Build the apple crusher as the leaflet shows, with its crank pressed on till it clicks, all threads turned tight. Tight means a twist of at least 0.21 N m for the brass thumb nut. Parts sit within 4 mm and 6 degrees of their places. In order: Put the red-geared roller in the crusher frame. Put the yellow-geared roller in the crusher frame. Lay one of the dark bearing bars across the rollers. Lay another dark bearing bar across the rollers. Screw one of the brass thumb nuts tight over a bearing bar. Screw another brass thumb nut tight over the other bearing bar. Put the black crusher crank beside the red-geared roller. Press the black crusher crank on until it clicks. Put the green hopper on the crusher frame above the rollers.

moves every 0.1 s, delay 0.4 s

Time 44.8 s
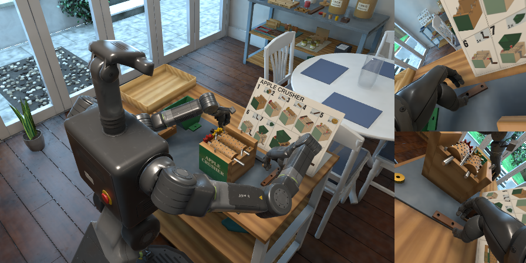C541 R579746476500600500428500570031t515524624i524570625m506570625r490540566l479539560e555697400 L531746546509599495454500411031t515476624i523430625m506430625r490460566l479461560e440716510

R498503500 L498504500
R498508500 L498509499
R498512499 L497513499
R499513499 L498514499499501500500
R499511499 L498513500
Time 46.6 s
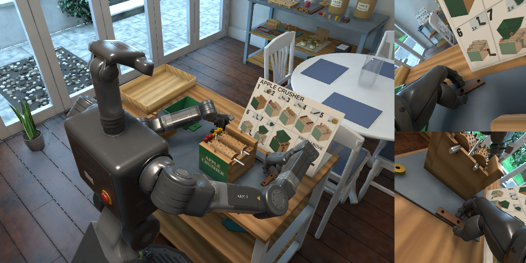C541 R578753476500600501428500569021t515529624i524565625m506565625r490540566l479539560e553699401 L531754546509599495453500412023t515471624i523435625m506432625r490460566l479461560e438718508

Rt501515496i499495498m500495497r500500498l500500498 Lm500506500
Rt502523492i498493496m500491495r500500497l501500497 Lt500494498i500504499m500503498
Rt502522492i498490497m500490496 Lt501484496i499508498m500506497r500500498l500500498
Rt502522492i498489496m499489495r500500497l501501497 Lt502476492i498512496m499509495r500500497l501500497
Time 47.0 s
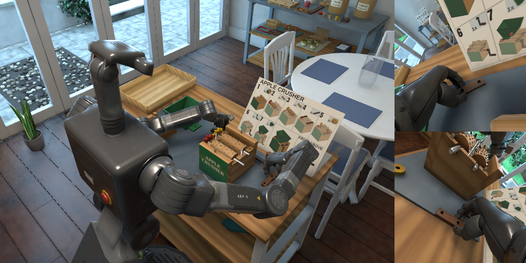C541 R578753476500600501428500569017t515528625i524560626m506561626r490540566l479539560e553699401 L531753546509599495453500412018t515469625i524437626m506436626r490460566l479461560e438718508

Rt502521493r500500497 Lt502476491m499510495
Ri499488496l500500498 Li498512496r500500497l501499497
Rr500500497l500500498 Lt502478492r500500497
Lm500510496l500500498
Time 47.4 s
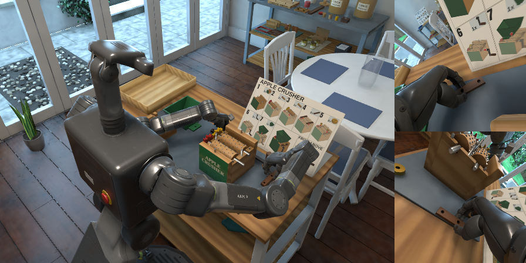C541 R578753476500600501428500569014t515532624i523562625m506562625r490540563l479539556e553699401 L531754546509599495453500412015t515468624i524438625m507437625r490460564l479461558e438718508

Rm500489496r500501497l500501498 Lr500500497l500500498
hold
R499497500 L499495500r500499497l500499498e500498504
R499493500r500501499l500501498 L499487500e500496506
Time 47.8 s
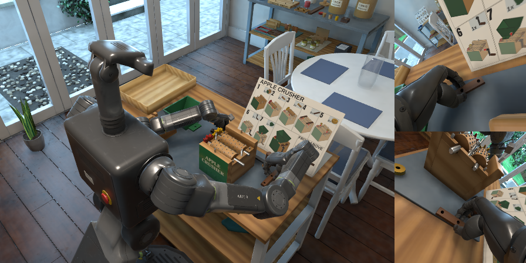C541 R578753476500600501428500569014t515532624i524561625m506561625r490540559l479540554e553699401 L531754546509599495453500412014t515467624i523438625m506438625r490460561l479460555e438718508

R499487499e505494497 L499475500500502499500e500493508
R499480499 L499465499500507499500r500499499l500499498
R496474496r499501499 L499463497500512500500
R491471492 L498467496500516500500
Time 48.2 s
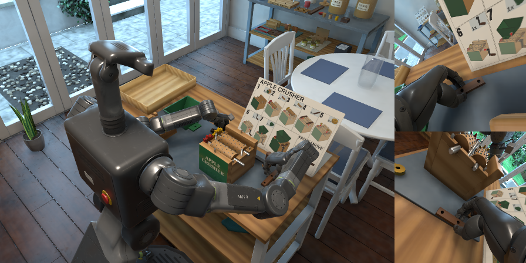C541 R578753476500600501428500569014t515532624i524561625m506561625r490541557l478541552e553699400 L531752546509599495453499412014t515467624i523438625m507437625r490459558l478460553e438718509

R487470490 L498470496500519500500r499499499
R483469493 L498471496500520500500
R480469497500501500500 L498471496500520500500
R477469501 L498471496500520499500
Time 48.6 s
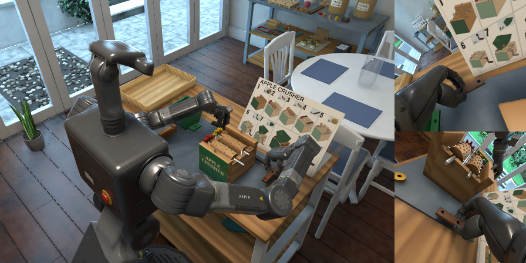C541 R577743475501600501428500569014t515532624i524561625m506561625r490542556l478542551e556697396 L531739545508599494441500419014t515467624i523438625m507437625r490459557l478459551e437714514

R475472504 L498472496500520500500
R475472505 L498472495500520500500
R476472505499501501500 L498472495500520500500
R476471505 L498472495499520500500
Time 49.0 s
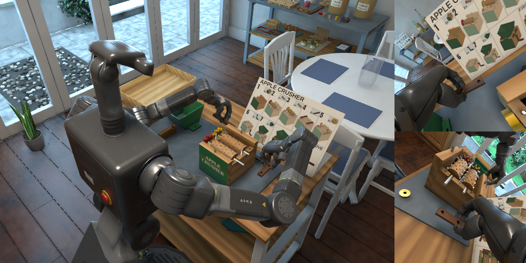C541 R570732473501600501428500570014t515532624i524561625m506561625r490542556l478542551e557696391 L530728543506599492421500439014t515467624i523438625m507437625r490458556l478459551e435709519

R475472505 L498473494499519500500
R475472504 L498475492500520500500
R475472504500501500500 L497479489500520499500
R475472505e503490507 L496483486500520500500
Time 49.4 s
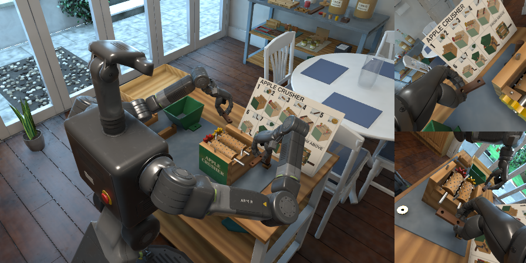C541 R560720476500600500429500570014t515532624i524561625m506561625r490542556l478542551e558694391 L530717541504599490407500464014t515467624i523438625m507437625r490458556l478459551e436703523

R476477505500501500500 L494488482500519500500
R477485504 L494493478500520500500
R482498503 L493496475499520500500
R491510501 L493498473499520500500
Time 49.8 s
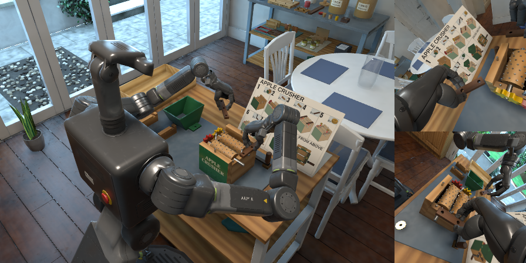C541 R551710478500600500430500571014t515532624i524561625m506561625r490542556l478542551e559692394 L529709537501599490400500490014t515467624i523438625m507437625r490458556l478459551e438698526

R498516500 L493498472500520500500
R500514499 L493499472500520500500
R500508499 L493499473500520500500
L492499473499519500500
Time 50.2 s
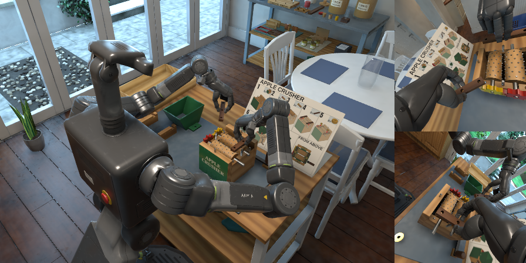C541 R544708479500600500430501571014t515532624i524561625m506561625r490542556l478542551e559692395 L526707528498599489402500518014t515467624i523438625m507437625r490458556l478459551e439698525

L492499473500519500500
L492499473500520500500
L493501473500520500500
L493503475499518501500
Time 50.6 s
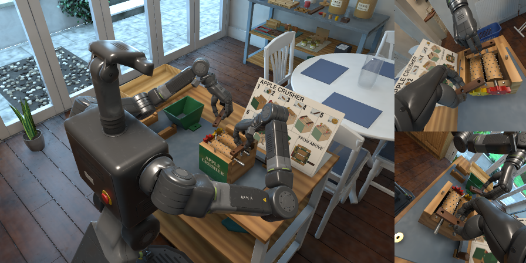C541 R544712479500600500430500571014t515532624i524561625m506561625r490542556l478542551e558694394 L523707517496599491411500545014t515467624i523438625m507437625r490458556l478459551e440699524

L495509482499513501500
L497514490
L498513497
hold
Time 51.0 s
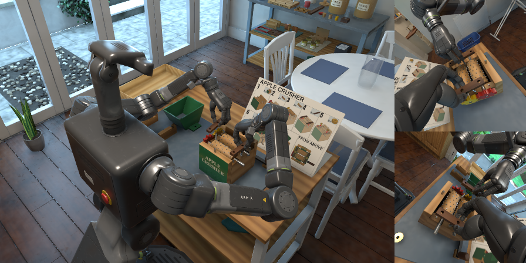C541 R544712479500600500430500571014t515532624i524561625m506561625r490542556l478542551e558694394 L520708507493599492426500567014t515467624i523438625m507437625r490458556l478459551e443699522

L499501500
hold
hold
hold
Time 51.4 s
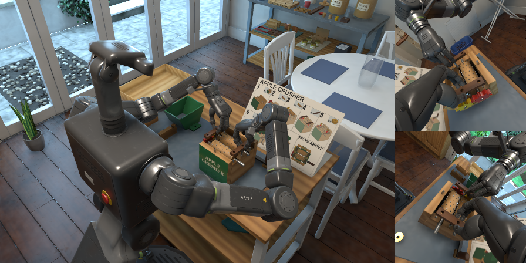C541 R544712479500600500430500571014t515532624i524561625m506561625r490542556l478542551e558694394 L520712504492599492430500571014t515467624i523438625m507437625r490458556l478459551e442702521

hold
R498503499501500500500 L499502500500499499500
R498507499503500499500t503522492r500501499 L499505499499498499500
R499509499 L498507499
R499509499 L499507499
R499511500 L499509500
R499513499 L498511501
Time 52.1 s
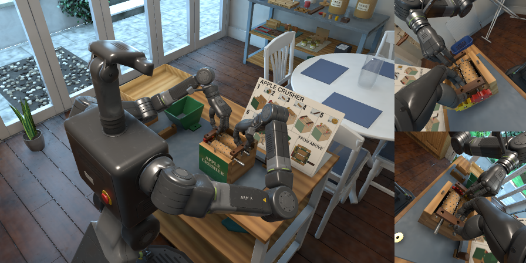C541 R544713479500600501430500571014t515532624i524561625m506561625r490542556l478542551e558695393 L520713504493599492429501571014t515467624i523438625m507437625r490458556l478459551e441703521

R499511499 L498510501
R499508499 L499507500
L499503499t503478492i499513496m499509497r500499499
R499502499
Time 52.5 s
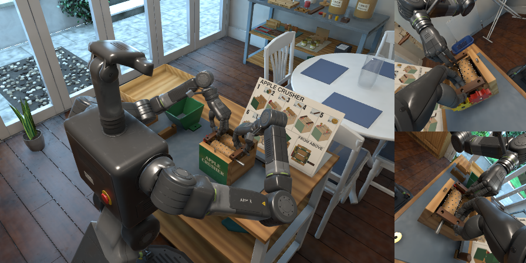C541 R544718479501600502430499571014t516532624i524561625m506561625r490543556l478542551e557697392 L520717504493599491428501570014t515467624i523438625m507437625r490458556l478459551e440705520

hold
hold
R500501499499499500500
hold
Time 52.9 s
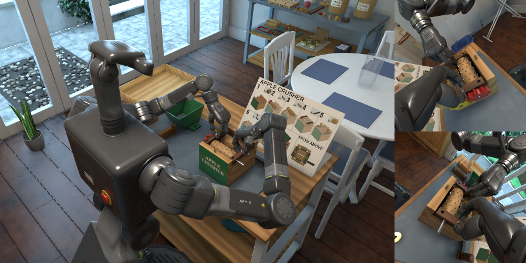C541 R544720479501600503430499571014t516531624i524561625m506561625r490543556l478542551e556698391 L519720504493599491428501570014t515467624i524438625m506437625r490457556l478459551e439706520

R500503499
R500504498
R500505498
hold
